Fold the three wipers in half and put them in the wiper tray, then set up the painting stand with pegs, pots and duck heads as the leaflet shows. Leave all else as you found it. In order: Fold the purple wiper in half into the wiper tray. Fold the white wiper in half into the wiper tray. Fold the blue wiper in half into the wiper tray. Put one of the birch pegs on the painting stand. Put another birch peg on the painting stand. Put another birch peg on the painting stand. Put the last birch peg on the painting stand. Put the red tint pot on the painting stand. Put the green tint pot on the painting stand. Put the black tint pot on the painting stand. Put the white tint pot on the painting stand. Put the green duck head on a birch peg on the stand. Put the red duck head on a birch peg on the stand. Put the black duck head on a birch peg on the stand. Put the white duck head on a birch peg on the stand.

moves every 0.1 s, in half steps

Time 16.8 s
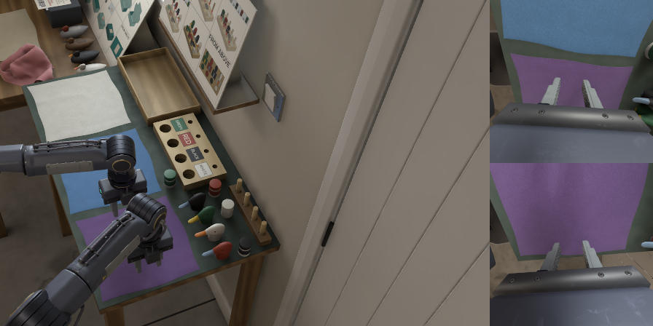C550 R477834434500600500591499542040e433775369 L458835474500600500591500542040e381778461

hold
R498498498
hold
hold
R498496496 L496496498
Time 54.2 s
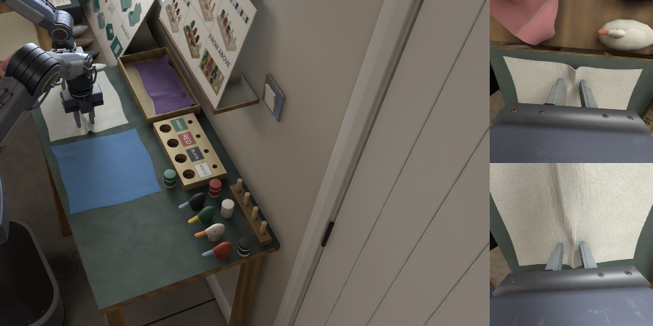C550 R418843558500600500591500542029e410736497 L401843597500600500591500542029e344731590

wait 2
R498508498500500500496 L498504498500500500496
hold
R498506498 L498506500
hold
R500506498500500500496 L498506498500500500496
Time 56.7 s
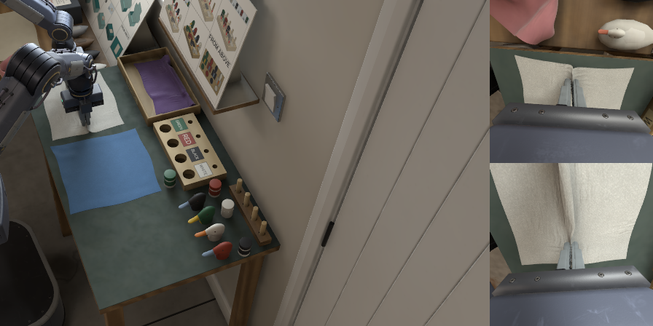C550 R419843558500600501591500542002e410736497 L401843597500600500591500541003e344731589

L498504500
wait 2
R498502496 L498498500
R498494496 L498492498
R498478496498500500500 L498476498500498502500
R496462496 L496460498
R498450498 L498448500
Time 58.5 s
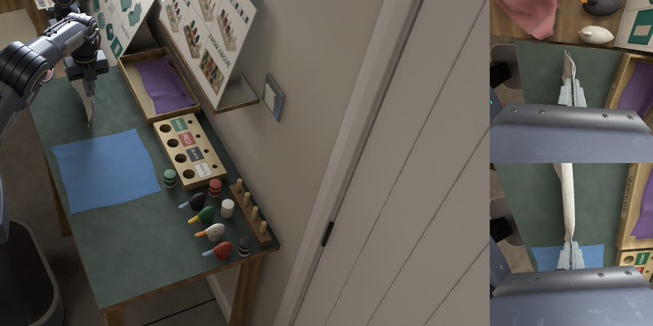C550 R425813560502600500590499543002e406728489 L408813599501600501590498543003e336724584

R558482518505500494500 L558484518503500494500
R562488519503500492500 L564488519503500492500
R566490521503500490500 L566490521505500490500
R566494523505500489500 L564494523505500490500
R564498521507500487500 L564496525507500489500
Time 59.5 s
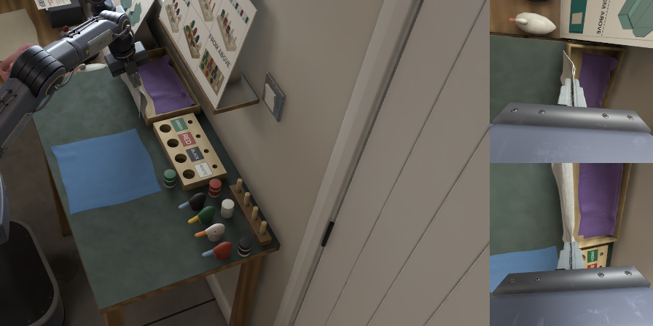C550 R457813573524597510587474541002e412737497 L440813612523597511587475541003e352734587

R542524519510500479500 L542524519510500479500
R538524516510500479500 L538524518510500481500
R536524516510500481500 L536524518508500481500
R536524516508500485500 L536524516508500483500
R536526516507500487500 L536526516508500485500
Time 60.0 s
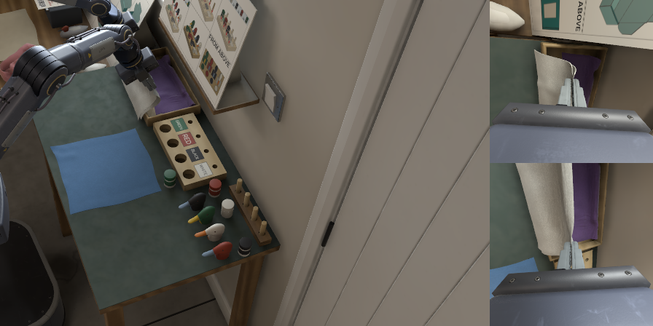C550 R468820578539590518582457539002e412741501 L450820617539590518582457539003e356738589

R537526514505500487500 L534524516507500487500
R533526514505500489500 L533524516505500489500
R533526514505500489500 L533526514505500490500
R533528514505500490500 L533530514505500490500
R531530511503500492500 L531530513505500492500
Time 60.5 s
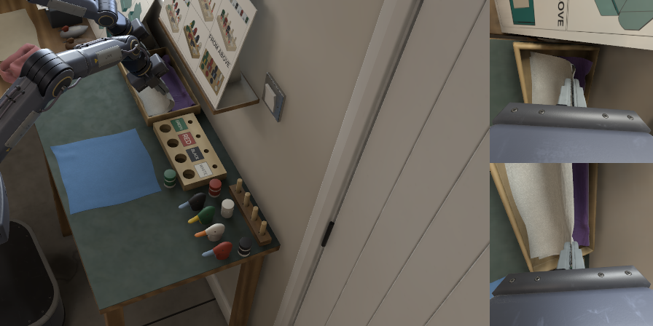C550 R477827582548585522577447537002e414747506 L460827621548585522577447536003e362744590

R529530511503500492500 L527530513503500494500
R529532511503500494500 L527530513503500494500
R527532511503500494500 L525532513503500494500
R523530509 L521530510
R517524506 L517526508
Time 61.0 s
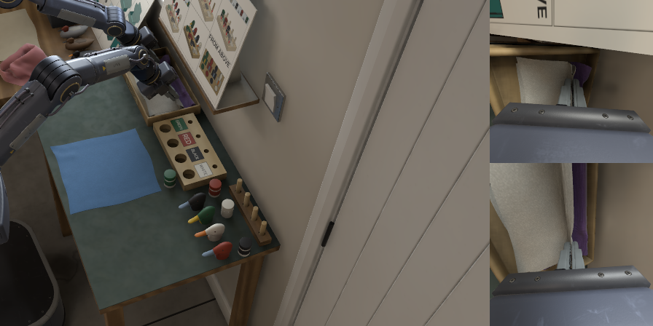C550 R485836585552582523574443536002e417756510 L467836625551583524575444535003e368753591

R512516503 L512516503
R508510501 L506508503
L502504500
hold
R500502498500500500500
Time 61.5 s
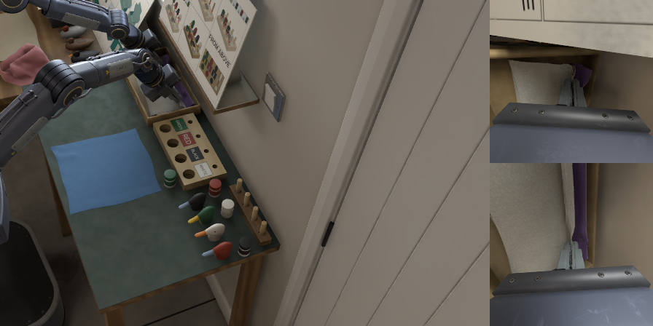C550 R487838586552582524574443535002e418759511 L469838625552582524575443535003e370756592

hold
hold
R498500498500500500510 L498500500500498500506
R498498498500500500506
R498494498 L500496500
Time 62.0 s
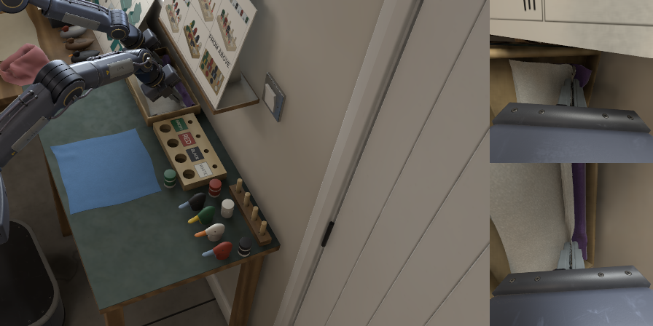C550 R487838587552582524574443535002e418759511 L469838626552582524574443535003e370756591

R500490498500500500516 L502492500502500500515
R502486498 L502488500
R504484500 L504482498
R506480501 L506478501
R506478501 L506476501
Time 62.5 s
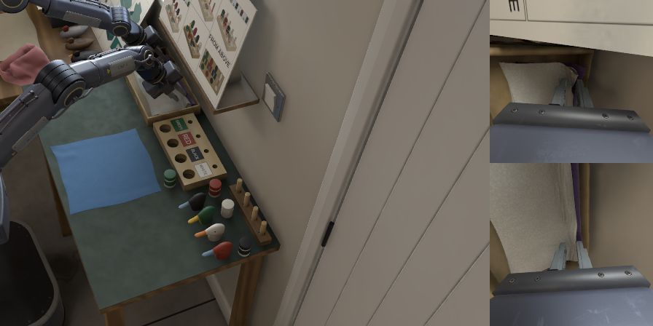C550 R488835587552582524574443535018e418758510 L470835626551582525574443535018e370755591

R508474503 L506476501
R506476503 L508474501
R506480503 L506478501
R504484500 L504484500
L502492500
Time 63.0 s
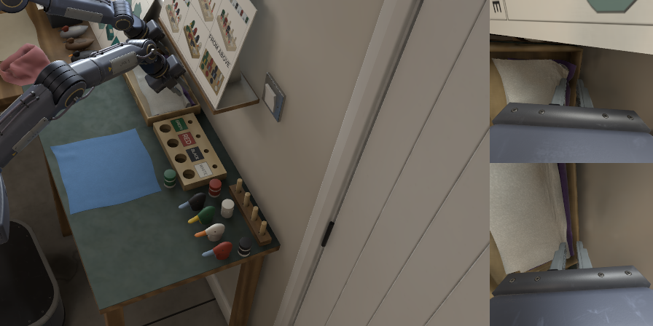C550 R490830588552582524574443535018e419759510 L472830627551582525574443535018e370755591

L500496500
hold
hold
R492494495 L492494495
R487488493 L487488491
R475478485500502502500 L476478481498500502500
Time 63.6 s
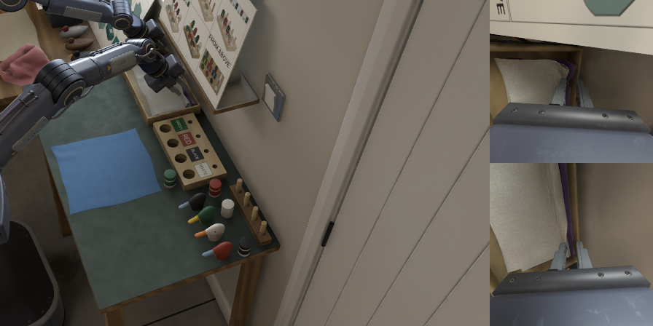C550 R489829587552582524574443535018e418757510 L471829626552582525574443535018e370753591

R466472476500502504500 L467474474498502504500
R455468467497500506500 L456468465497502506500
R450470458495500508505 L450470456495500508505
R447474448495500513500 L448474444493500511500
R446480438492500517510 L446480438492500515510
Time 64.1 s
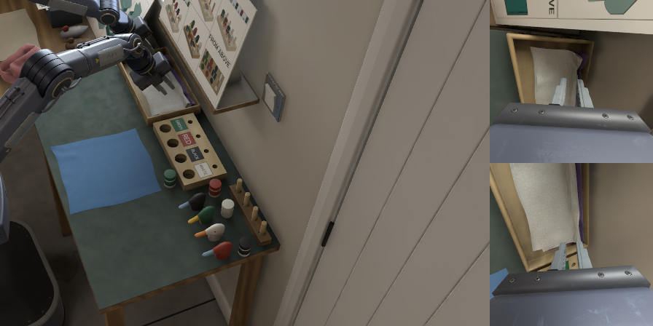C550 R478822578547586522578449536018e414743502 L460822617547586521577449537018e361741588

R445488430492500519500 L445486430492500519500
R444492422490500521505 L444492422490500521515
R445494416489500523500 L445496416489502523500
R447498416489500523500 L449498414489502523500
R454502408490502521500 L454500408490500521500
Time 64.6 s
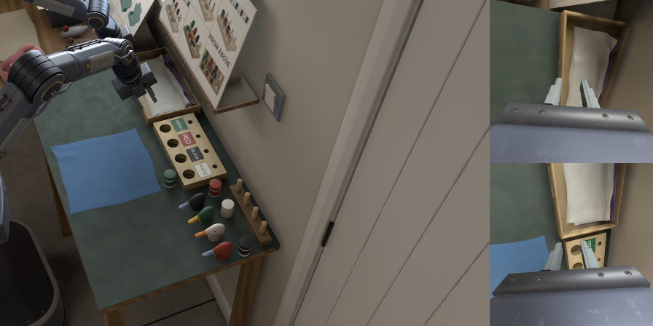C550 R464820559530594514586467540033e413732487 L446820597530594514586467540033e356733582

R458504405492502519506 L460504405492500519507
R464506402492502517500 L466506406492502517500
R469510400492502515500 L470510402492502515500
R473512398492500515500 L475512401495502513500
R475514395494502515506 L475514395495502513505
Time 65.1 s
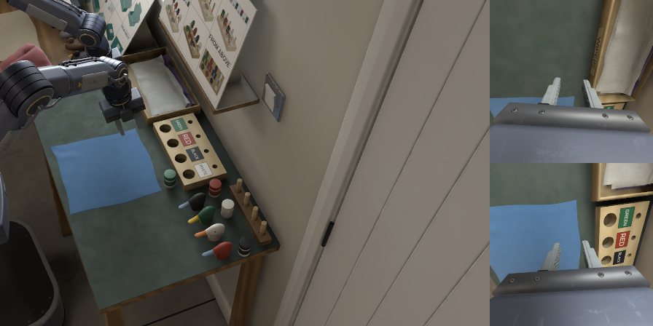C550 R455823533516598507590483540039e411725470 L437822572516598507590482540040e358730574

R475514395495502513500 L477512395495502513500
R475514397495502511500 L479512399493502513500
R476514403493502511500 L478516403493502511500
R478518407493502511505 L480520409495502511505
R480526421495502510500 L482526422497502510500
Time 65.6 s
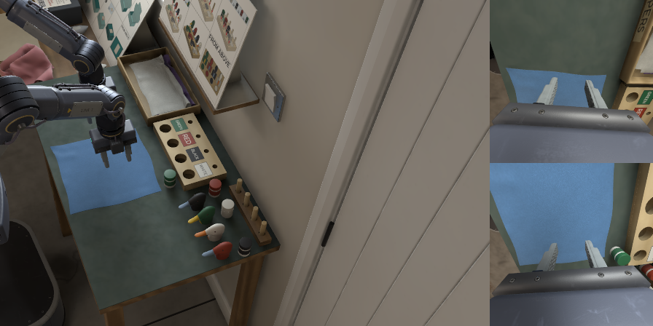C550 R449827507505600502592495539050e408722455 L432827546505600502592495539050e363730565

R485530438497502508500 L486530440497502508500
R489534457497500506500 L488534459
R493532473 L493532475498500502500
R494526485498500502500 L496526485
R497514494 L497514494
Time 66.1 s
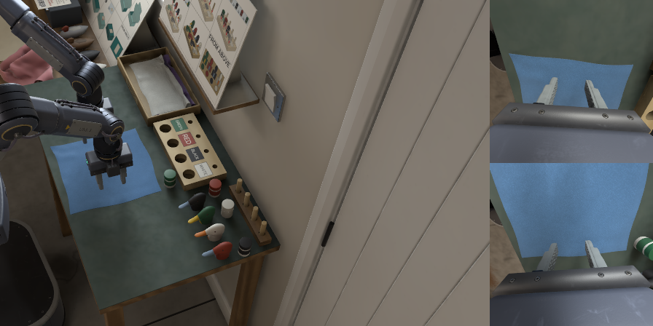C550 R447835496500600501592500539050e409723452 L430835536501600500592499539050e369733561

R496506498 L496506498
hold
hold
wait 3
R498498502 L500498502
hold
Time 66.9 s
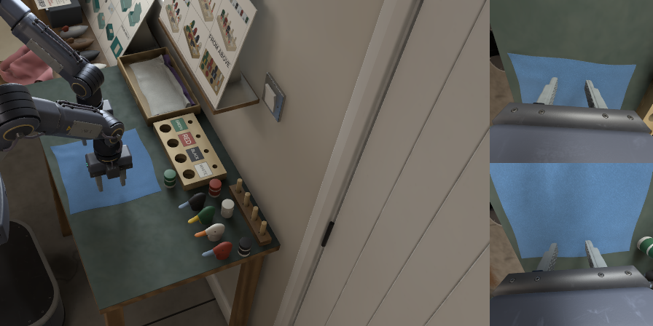C550 R446836496500600500592500539050e410723452 L430836535501600500592499539050e369734560

hold
hold
R498502502 L496502500
R498506500 L496506500
R498512500 L498514502
R498516498 L498518502
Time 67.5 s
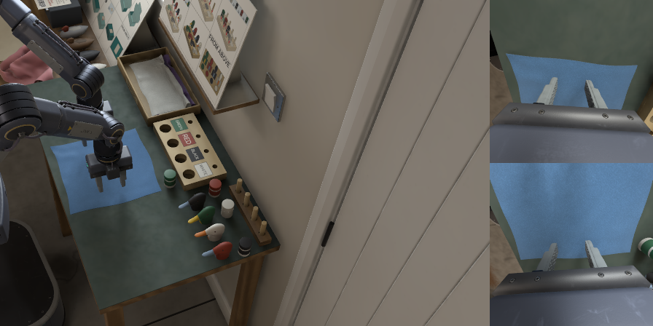C550 R446838496500600500592500539050e411724453 L430837535501600500592499539050e370734560

R498518500 L496520500498500502500
R496518498 L496520500
R496514500 L498516500
R496508500 L498508500
R498502500 L498502500
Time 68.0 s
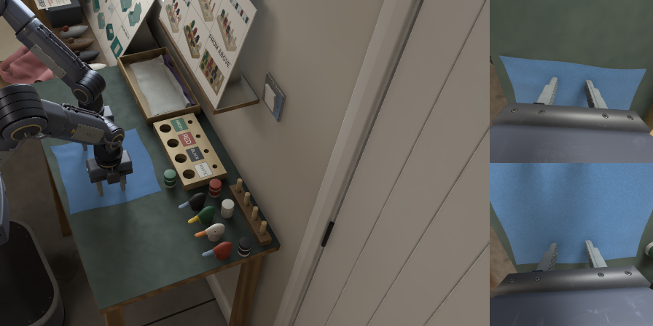C550 R446842496500600500592500539050e413725455 L430842535500600499592501539050e372736561

R498500500
hold
hold
R498500500 L498500500
R498502500 L498504500
R498504500 L498506500
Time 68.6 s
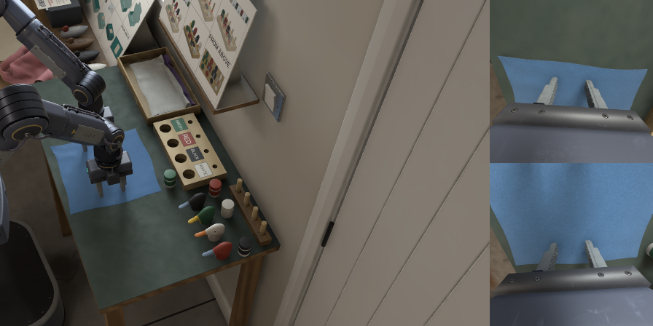C550 R446843496500600500592500539050e413725455 L430843535500600499592500539050e372737561

R498506502 L498506502
R498506502500500500496 L498508502500500500496
R498508502
hold
R498506500
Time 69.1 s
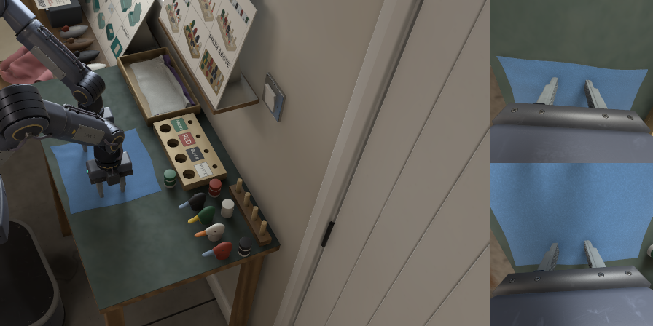C550 R446843496500600500592500539047e414726455 L430843535500600500592500539047e372737561

hold
R498504500 L496506500
R498504500500500500495 L496506500500500500496
hold
hold
hold
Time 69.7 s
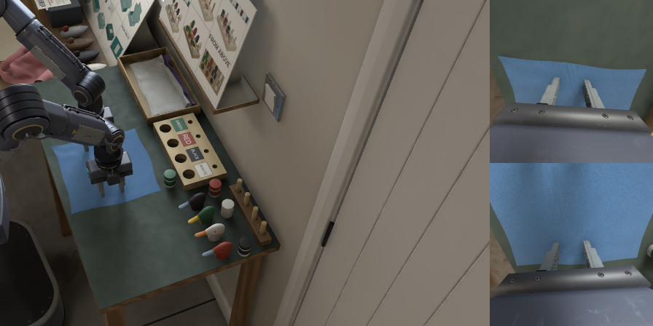C550 R446843496500600500592500539043e414726455 L430843535500600500592500539043e372737560

R498506500500500498496 L496506502500500500496
hold
R498504500
R498498500 L498500500
hold
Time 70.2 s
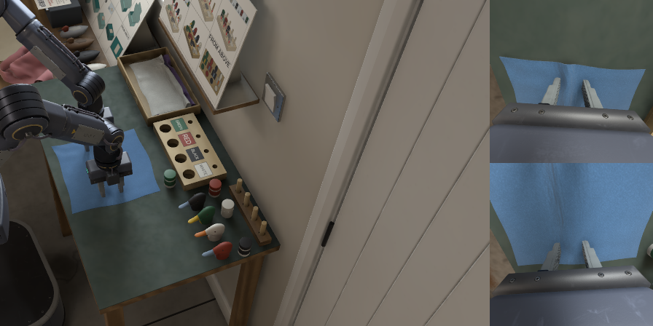C550 R446843496500600500592500538039e413726455 L430843535500600500592500539039e372737560

L498500500
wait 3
R498502500
R498504500 L498504500
R498506500 L498506500
L498506500500500500496
hold
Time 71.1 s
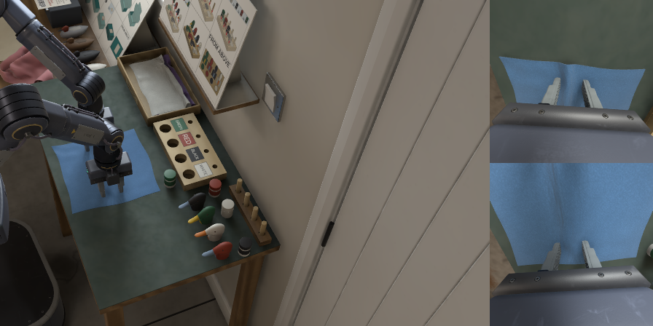C550 R446843496500600500592500539039e413725455 L430843535500600500592500539039e372737560

hold
hold
L498508500
hold
L498506500500500500495
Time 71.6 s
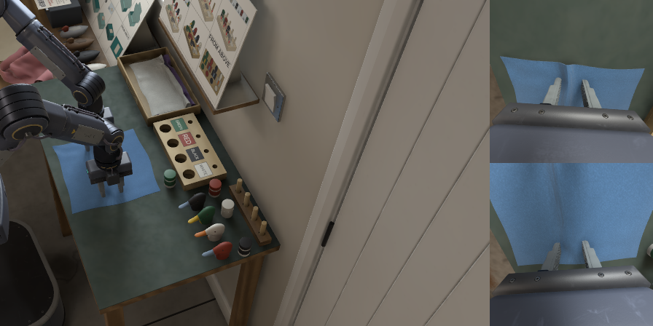C550 R446843496500600500592500539039e414726455 L430843535500600500592500539032e372737560

hold
L498506500500500500497
hold
L498506500498500500497
hold
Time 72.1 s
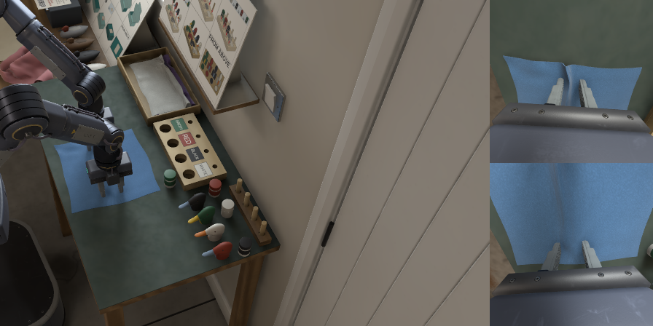C550 R446843496500600500592500539039e414726455 L430843535500600499592500539027e372737560

R498504500500500500497
L498506500500500500497
R498506500500500500496
hold
R500506500500500498496 L498506500500500500496
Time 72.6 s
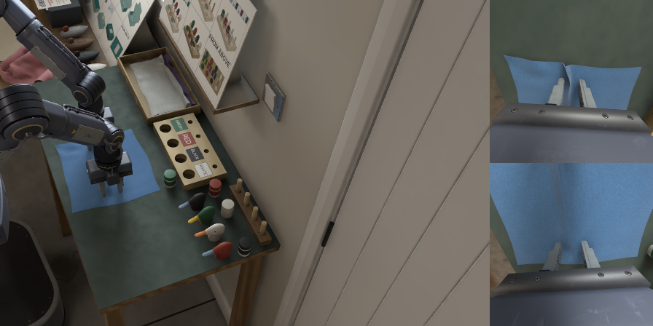C550 R446843496500600500592500538032e414726455 L430843535500600500592500539022e372737560

hold
R500506500500500500496 L498508500500500500496
hold
R500504502500500498495 L498506502500500500495
hold
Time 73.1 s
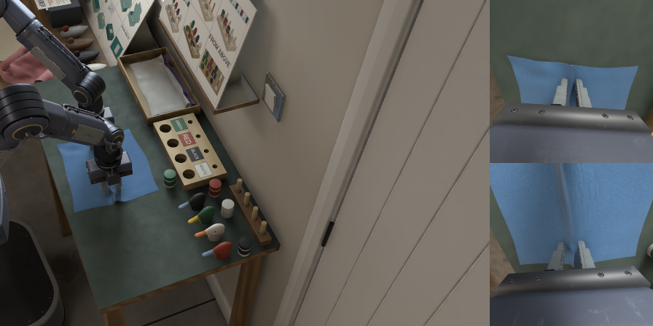C550 R446843496501600500592500539025e414726455 L430843535500600500592500539014e372737560

R498506500500500500497 L496506500500500500486
hold
R500506500500500500497 L502506502
hold
hold
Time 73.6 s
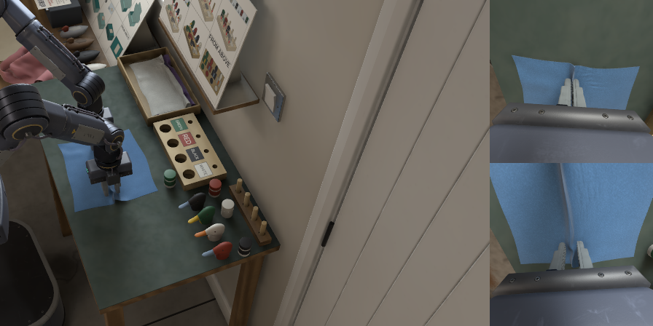C550 R446843496500600500592500539020e414726455 L429843535500600500592500539002e372737560

R500504500500500498497
hold
R498506500
R500506500500500500497
R500506500500500500496
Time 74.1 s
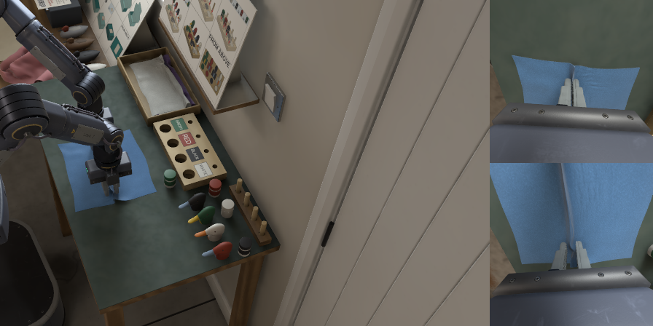C550 R446843496500600500592500539014e414726455 L429843535500600500592500539002e372737560

R500506500500500500492
R500506500500500500493
hold
hold
hold
hold
hold
hold
hold
L502504504
hold
L502506502
L502506502500500498500
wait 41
R498502500 L502500502
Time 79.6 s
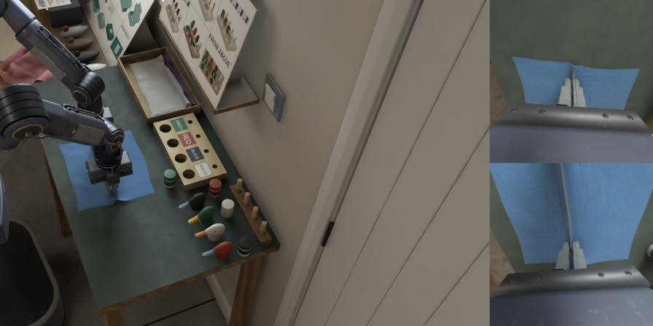C550 R446843496500600500592500539006e414726455 L429843535500600500592500539002e372737560

R498496500 L502494502
R498482500500502498495 L500482502
R498468500 L496468500
R496456500500500500500 L496454500
R498448500 L498448500
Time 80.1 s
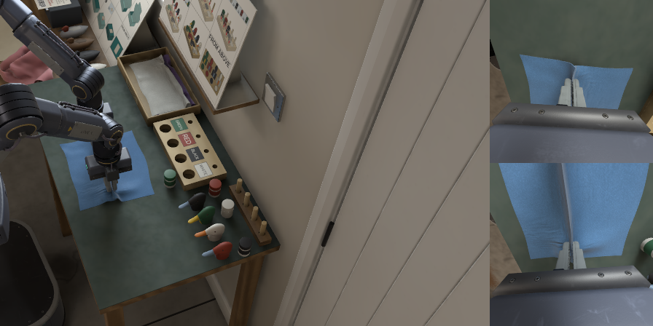C550 R446837496501600500592500538003e410723453 L430837535501600500592500539002e370734561

R498442500 L498442500
R498440500 L496442500
R498442500 L498440500
R498442500502500500500 L498440502
R498442500 L498442502
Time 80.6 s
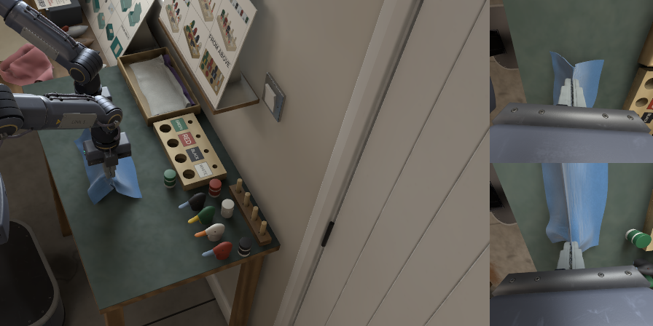C550 R446822496500600500592500538002e402719447 L430822535501600500592499538002e363729561

R498444500 L496446500
R498454500 L498454500
R498462500 L498462502
R498474500 L498474502
R498484500 L498484500
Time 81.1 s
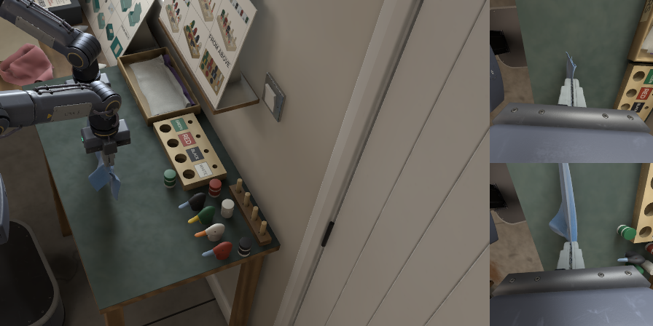C550 R446811496500600501592500538002e397717444 L430811535501600500592500539002e360726561

R498494500
hold
hold
R498498500
hold
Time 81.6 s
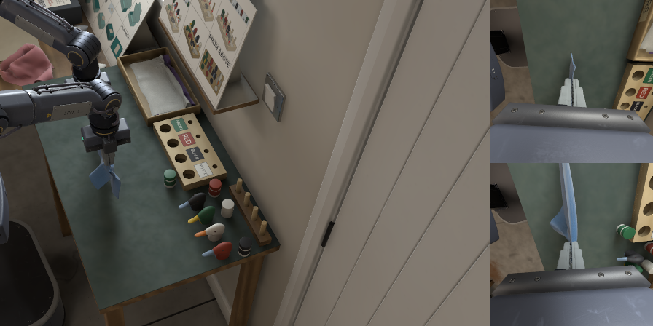C550 R446811495500600501592500538002e397717444 L430810535500600500592500539002e360726561

hold
hold
L496500500
hold
hold
